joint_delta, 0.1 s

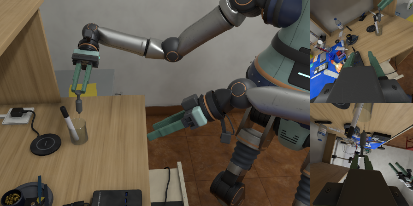R joints 26 39 41 60 76 -95 96, 500 -521 209, 73 56 -39, -65 75 -13, 18. L joints 81 1 -98 85 -143 38 -140, 492 -217 212, 49 -67 -56, -87 -43 -24, 42. Torso joints 359. Camera 892 135 697, -60 -53 -60, -66 75 0

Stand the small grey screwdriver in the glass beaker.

R504502496494497503496482
